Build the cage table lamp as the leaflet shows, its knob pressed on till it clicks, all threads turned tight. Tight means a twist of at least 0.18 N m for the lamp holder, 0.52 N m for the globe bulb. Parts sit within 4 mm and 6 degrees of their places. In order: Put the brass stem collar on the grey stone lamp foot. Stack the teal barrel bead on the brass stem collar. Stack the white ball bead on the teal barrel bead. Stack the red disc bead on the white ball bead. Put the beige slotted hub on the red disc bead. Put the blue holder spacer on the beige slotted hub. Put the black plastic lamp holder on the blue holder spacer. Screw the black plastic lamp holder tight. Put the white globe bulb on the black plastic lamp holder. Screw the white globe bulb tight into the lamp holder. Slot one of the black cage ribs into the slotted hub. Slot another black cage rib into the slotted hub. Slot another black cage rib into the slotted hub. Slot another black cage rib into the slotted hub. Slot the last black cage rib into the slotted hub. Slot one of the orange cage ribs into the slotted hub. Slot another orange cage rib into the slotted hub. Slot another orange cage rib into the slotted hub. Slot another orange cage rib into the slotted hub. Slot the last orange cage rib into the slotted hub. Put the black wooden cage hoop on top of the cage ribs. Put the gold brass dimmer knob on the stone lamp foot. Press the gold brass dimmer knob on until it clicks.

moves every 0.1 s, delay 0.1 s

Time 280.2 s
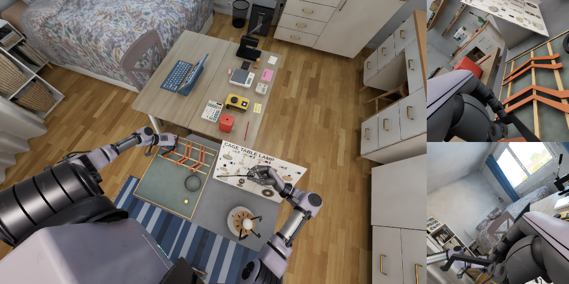C567 R536669280402518501499487599000t515539624i521553625m505553625r488543556l472540551e530647198 L439730338513598513402515487000t514463624i521445625m505456563r488458556l472460551e384630277 E544567

L529498489496502499500
L521498492497501499500
L511499496
hold
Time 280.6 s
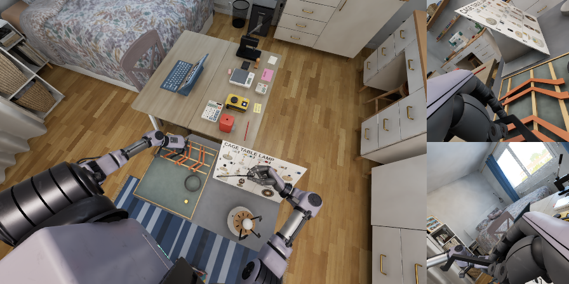C567 R536669280402518501499487599000t515539624i521553625m505553625r488543556l472540551e530647198 L452728332516599506402517490000t514463624i521445625m505456563r488458556l472460551e390635273 E544567

hold
hold
B498500504
B494499514
B488497528
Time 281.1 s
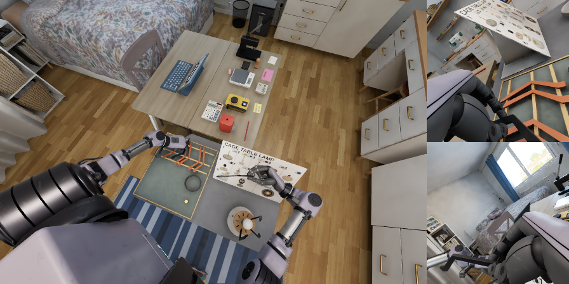C567 R535669280402518501499487599000t515539624i521553625m505553625r488543556l472540551e530647198 L453728332516599506402517490000t514463624i521445625m505456563r488458556l472460551e390636273 E544567

B482494542
B477492554
B473491564
B469491571
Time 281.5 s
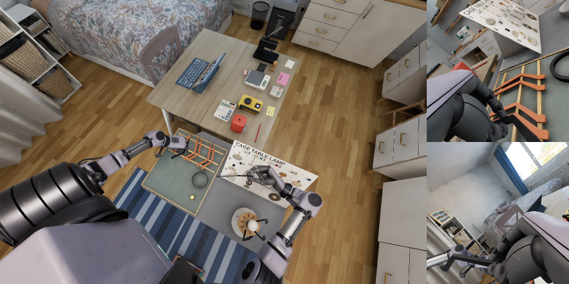C568 R536673282402518497495487599000t515539624i521553625m505553625r488543556l472540551e535650199 L452732330516599506402517486000t514463624i521445625m505456563r488458556l472460551e391639269 E544567

B467492574
B467493574
B470494569
R502499501500500500500 B472495564
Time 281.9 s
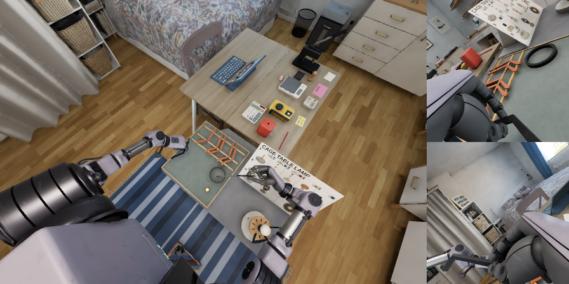C567 R534672285402518497495487599000t515539624i521553625m505553625r488543556l472540551e532649203 L449730334516599506402517486000t514463624i521445625m505456563r488458556l472460551e389638273 E544567

B477496553
L501500500 B481497542
B488498528
Lt505488496m500499500r500499500l500499500 B494499514
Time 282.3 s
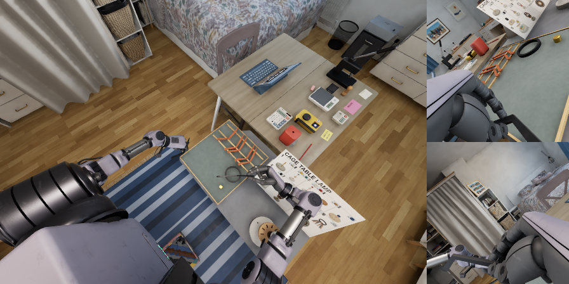C568 R538670282402518498495487599000t515539624i521553625m505553625r488543556l472540551e536648200 L454729331516599506402517487000t514463624i521445625m505456563r488458556l472460551e393636270 E544567

B497501509
B493503516
B487505531
B481508544
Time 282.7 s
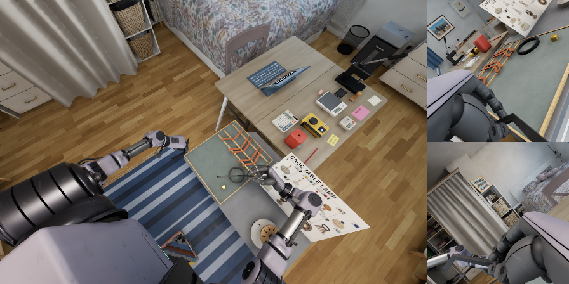C568 R537671283402518500498487599000t515539624i521553625m505553625r488543556l472540551e532649200 L454730333516598506402517489000t515464624i521445625m505455563r488457556l472460551e391637273 E544567

Rt505526488m500488493 B475510556
R499500500 B471510565
B469509571
B468510573
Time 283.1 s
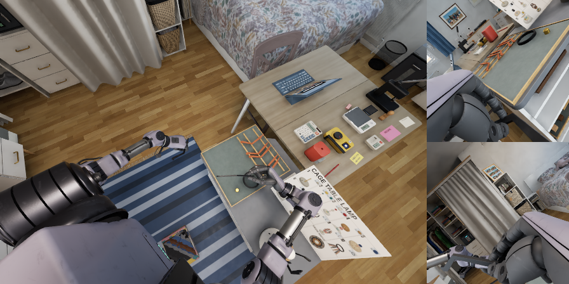C566 R536670287402518498495487599000t515539624i521553625m505553625r488543556l472540551e534648205 L452729336516599506402517487000t515464624i521445625m505455563r488457556l472460551e391637275 E544567

B468511573
B471510566
B475509560
B479508551
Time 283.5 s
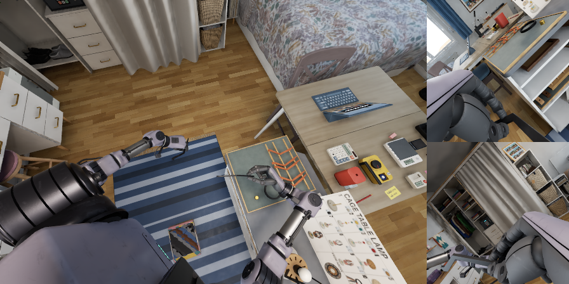C567 R538671281402517498496487599000t515539624i521553626m505553624r488543556l472540551e535648199 L453730331516599506402517487000t515464624i521445625m505455563r488457556l472460551e393637270 E544567

B484506537
B490504524
hold
hold
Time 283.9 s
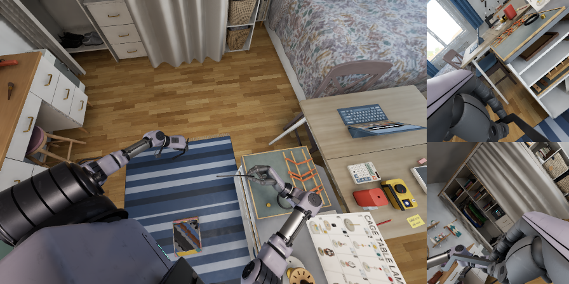C567 R538671284402517500498487599000t515539624i521553626m505553624r488543556l472540551e534649201 L455730335516599506402517489000t515464624i521445625m505455563r488457556l472460551e393637276 E544567

hold
Lt502488496
hold
hold
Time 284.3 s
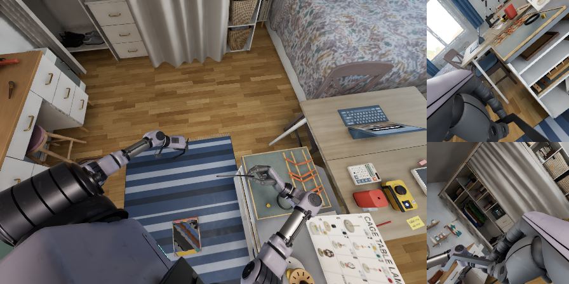C567 R539671283402518501499487599000t515539624i521553626m505553624r488543556l472540551e534649201 L456730335516599506402517490000t515464624i521445625m505455563r488457556l472460551e393637276 E544567

hold
E490500
E465501
E431503
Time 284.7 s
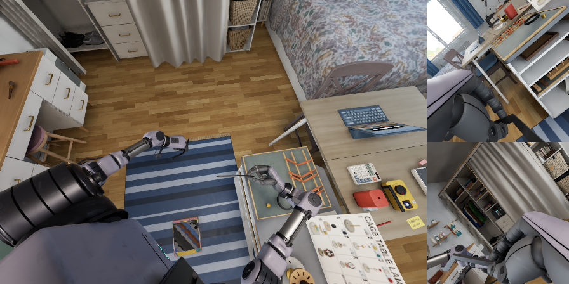C567 R539671283402518501499487599000t515539624i521553626m505553624r488543556l472540551e534649201 L456730335516599506402517490000t514464624i521445625m505455563r488457556l472460551e393637276 E544567

E401504
E385505
E387505
E410504
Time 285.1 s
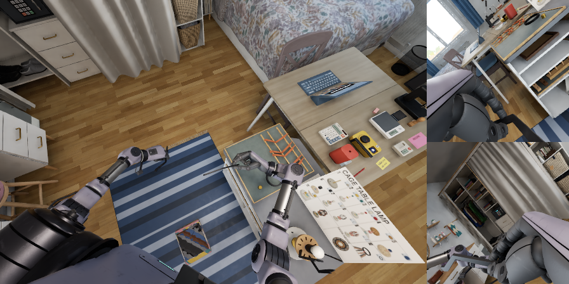C567 R524670290406518472469487594000t515539624i521553626m505553624r488543556l472540551e544648210 L429729315514599510409517461000t514464624i521445625m505455563r488457556l472460551e387636240 E523568

E445502
hold
hold
hold
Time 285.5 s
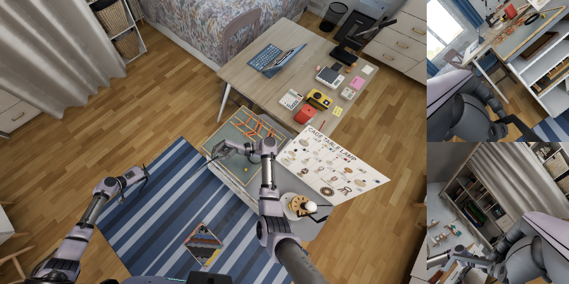C568 R503669299422518440438487577000t515539624i521553626m505553624r488543556l472540551e550647231 L406728288509599514429517431000t514464624i521445625m505455563r488457556l472460551e393635203 E506569

hold
hold
hold
R510500496501502494500
R522500492502505486500
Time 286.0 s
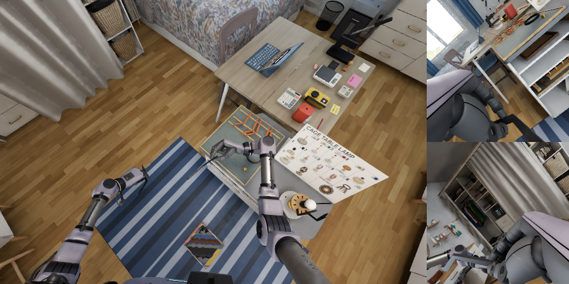C568 R502669299423519439436487576000t515539624i521553626m505553624r488543556l472540551e550647232 L405728287509599515430517430000t514464624i521445625m505455563r488457556l472460551e393635201 E505569

R532501488503507480500
R538501485504509476500
R542501484504510474500
R545501482504511472500
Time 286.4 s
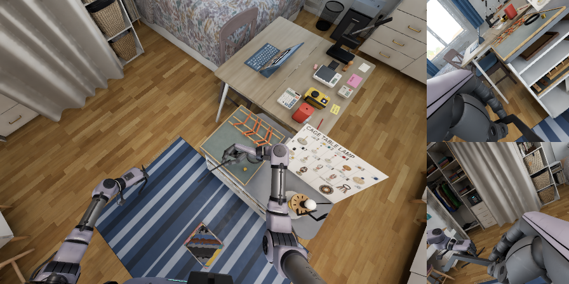C568 R517670294427546450444502583000t515539624i521553626m505553624r488543556l472540551e555650220 L405728287509599515430517430000t514464624i521445625m505455563r488457556l472460551e393635201 E505569

R546501482503512471500
R545502482502513471500
R545502482502513471500
R545502481502513472500 Lt504488496
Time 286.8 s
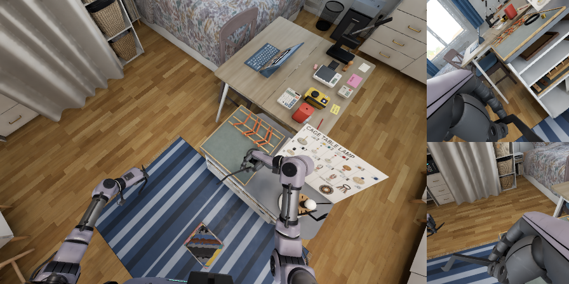C568 R537672287445576465466518592000t515539624i521553626m505553624r488543556l472540551e559652206 L405728287509599515430517430000t514464624i521445625m505455563r488457556l472460551e393635201 E505569

R545503482501514473500
R544504482500515473500
R544503482500516472500
R544503482500516472500
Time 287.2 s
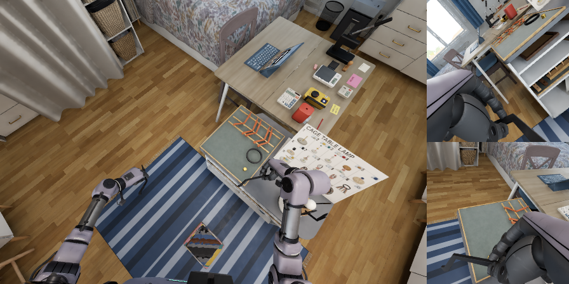C568 R557673280472593476496524597000t515539624i521553626m505553624r488543556l472540551e557652195 L405728287509599515430517430000t514464624i521445625m505455563r488457556l472460551e393635201 E505569

R543504482499516472500
R542505483499516471500t503526488m500489494
R538505484499516471500
R535504485499515472500
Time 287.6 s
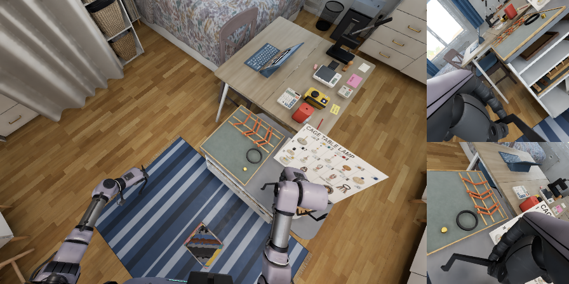C568 R577675272506598479529518594000t515539624i521553626m505553625r488543556l472540551e546650189 L405728287509599515430517430000t514464624i521445625m505455563r488457556l472460551e393635201 E505569

R530504487499514474500
R524504490499512476500
R515504493499508482500
R510503495499505487500
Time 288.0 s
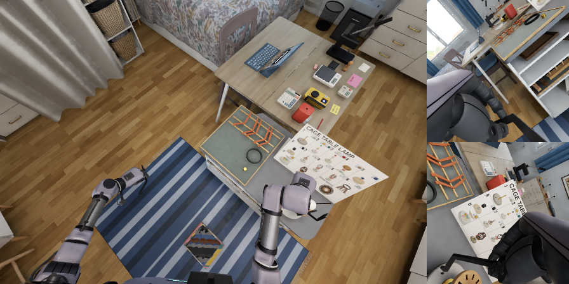C568 R590675267535590474551505586000t515539624i521553626m505553625r488543556l472540551e538648184 L405728287509599515430517430000t514464624i521445625m505455563r488457556l472460551e393635201 E505569

R505502498
R502502500499501498500
hold
hold
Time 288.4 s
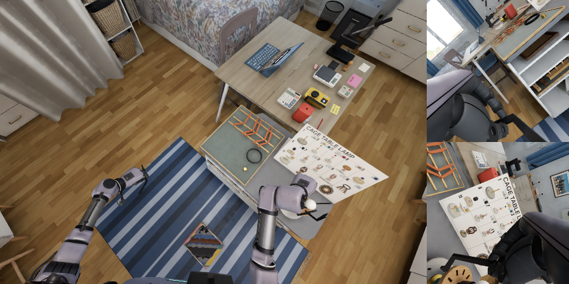C568 R593676266541587472554501584000t515539624i521553626m505553625r488543556l472540551e537648183 L405728287509599515430517430000t514464624i521445625m505455563r488457556l472460551e393635201 E505569

R506501495
R512501491501499500500
R517501488502499501500
R519501487502499501500
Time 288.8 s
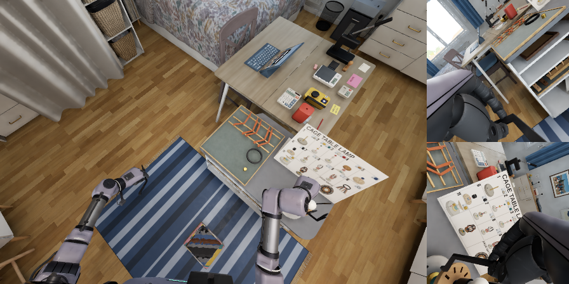C568 R596676264541587473553500585000t515539624i521553626m505553625r488543556l472540551e541648181 L405728287509599515430517430000t515464624i521445625m505455563r488457556l472460551e393635201 E505569

R519502487502499501500
R516504489502499501500
R510506493
R504507497
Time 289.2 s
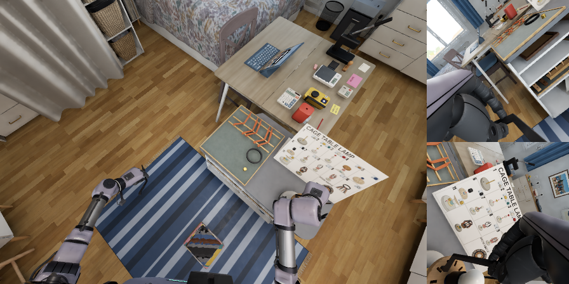C568 R603678259540588476552499585000t515539624i521553626m505553625r488543556l472540551e555646171 L405728287509599515430517430000t515464624i521445625m505455563r488457556l472460551e393635201 E505569

R500505499
hold
hold
hold
hold
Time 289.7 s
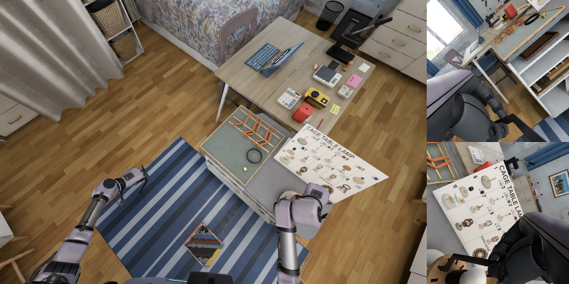C568 R604679258540588476552499585000t515539624i521553626m505553625r488543556l472540551e557645170 L405728287509599515430517430000t515464624i521445625m505455563r488457556l472460551e393635201 E505569

R500501501
hold
R500503501
R500504500
R500504500
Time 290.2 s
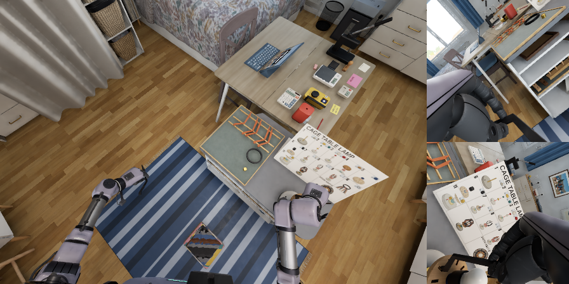C568 R604680259540588476552499585000t515539624i521553626m505553625r488543556l472540551e557645170 L405728287509599515430517430000t515464624i521445625m505455563r488457556l472460551e393635201 E505569

R500504500
R500505500
R500506500
R500506500
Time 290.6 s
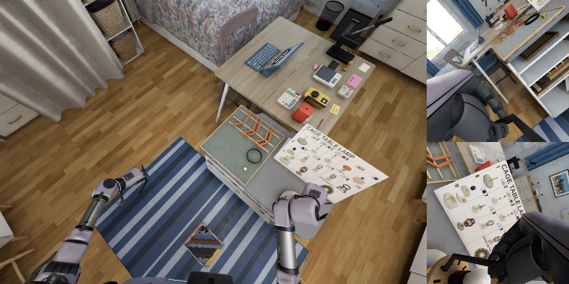C568 R604682259540588476552499585000t515539624i521553626m505553625r488543556l472540551e557645170 L405728287509599515430517430000t515464624i521445625m505455563r488457556l472460551e393635201 E505569

R500505500
R500504500
hold
R500500500
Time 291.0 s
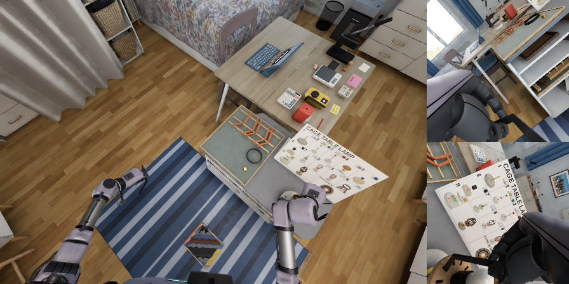C568 R604684259540588476552499585000t515539624i521553626m505553625r488543556l472540551e557645170 L405728287509599515430517430000t515464624i521445625m505455563r488457556l472460551e393635201 E505569

hold
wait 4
Rt503519493i499489496m500492496 L510497505501503499500
R500500500t501506498i500497499m500498499 L522493510503506497500
Rt500499500i500501500m500501500 L533490517505509495500
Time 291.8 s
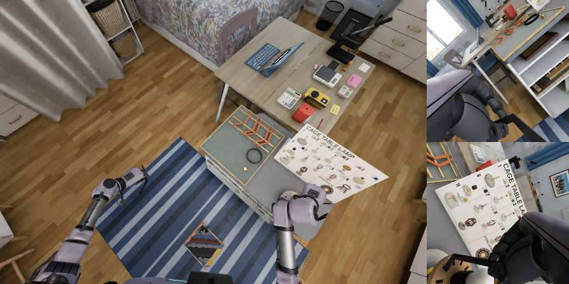C568 R604684259540588476552499585000t515539624i521553626m505553625r488543556l472540551e557645170 L406728287510598515429517431000t515464624i521445625m505455563r488457556l472460551e394636202 E505569

L539488519506511495500
Ri500501500m500501500 L544486521507513494500
Rt500499500 L546486522508513494500
Rt500497500i500503500m500503500 L545486523508512495500
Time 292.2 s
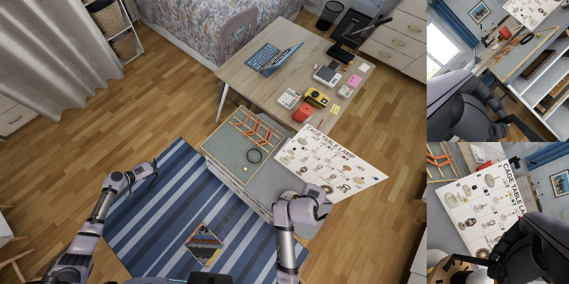C568 R604684259540588476552499585003t515537624i521555626m505555625r488543556l472540551e557645170 L423723295520596521421528445000t515464624i521445625m505455563r488457556l472460551e400640206 E505569

Rt500495500i501507499m500505500r500499503l500499503 L546486522508512495500
R497498502i501505499r500499505l501498505 L547485522509513495500
R493495505t500499500r500499505l501498506 L545486522509512495500
R489491507500500501500r500499506l500499505 L544486522509511496500
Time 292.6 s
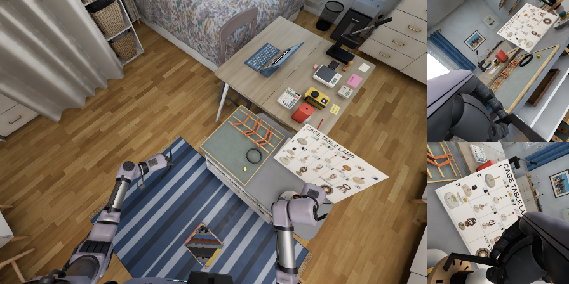C568 R603683259541588476552499585012t515533624i522560625m505559625r488542558l473539553e556646170 L444716305531591529415540465000t515464624i521445625m505455563r488457556l472460551e411646214 E505569

R488486508t500499500i500501500m500502500r500499505 L546485522509511496500
R486479510500501501500t500499500r500499504l500500502 L548485522510511496500
R484476514500501504500 L546486522510511496500
R481477523501503511500r500500501 L545485522510510497500
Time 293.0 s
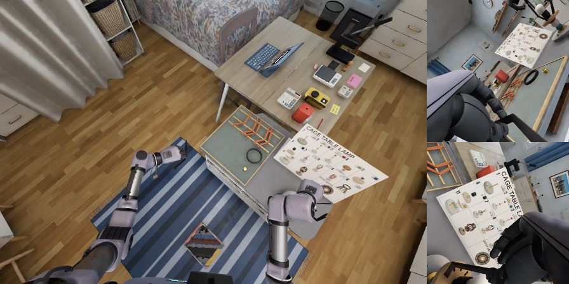C568 R598677262539589476553499585014t515532624i522561625m505561625r489540565l473538558e547647176 L464710315542584535414549486000t515464624i521445625m505455563r488457556l472460551e423649224 E505569

R478480533502506518500r500500501 L546485522510510497500
R476486540502507522500 L547485522510510497500
R475491545502508523500 L547485522511510498500
R476497545501508521500 L547486521511509499500
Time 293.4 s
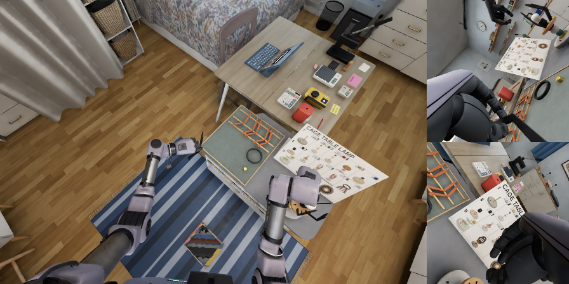C568 R588670275516596477557510581015t515532624i522562625m505562625r489540566l473538559e544651196 L484703325552576540416553507000t515464624i521445625m505455563r488457556l472460551e437648236 E505569

R476500545500508520500 L547486520511509499500
R476502545500509520500 L547485520511509499500
R477503546500510519500 L546485519511510500500
R476504546499510519500 L544486517510509501500
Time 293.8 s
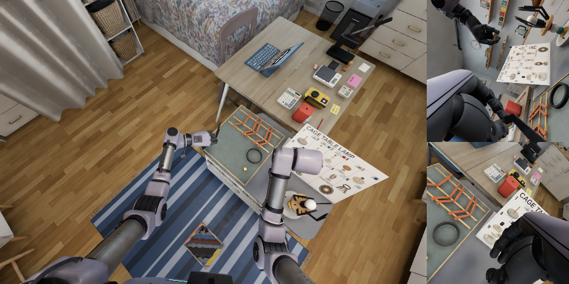C568 R576669295484596477561528574015t515532624i522562625m505562625r489540566l473538559e547650218 L505697334559568545419552528000t515464624i521445625m505455563r488457556l472460551e450644249 E505569

R477505545499510518500 L537488515509508501500
R477507545499510517500 L529491511507506501500
R476507546498511517500 L520494508505505501500
R476507545498511517500 L509497504
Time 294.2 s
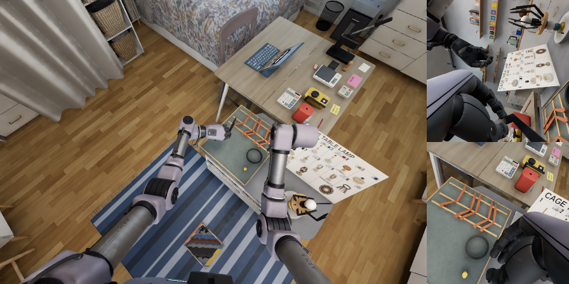C568 R565671315456587479562546563015t515532624i522562625m505562625r489540566l473538559e550646235 L522691340563562546423546544000t515464624i521445625m505455563r488457556l472460551e459635261 E505569

R476508545497512517500 L503499501
R476509545496512516500
R477508544496512515500 L500500500
R478508541497512515500
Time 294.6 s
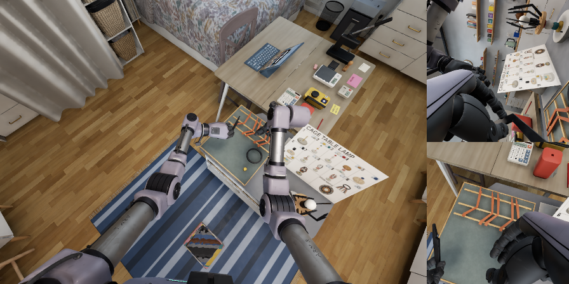C568 R553674334433572484557565550015t515532624i522562625m505562625r489540566l473538559e552638251 L524691341564561546424545547000t515464624i521445625m505455563r488457556l472460551e461633264 E505569

R481507536497511513500
R486506527497509509500
R490504519498506506500
R495503509500504503500
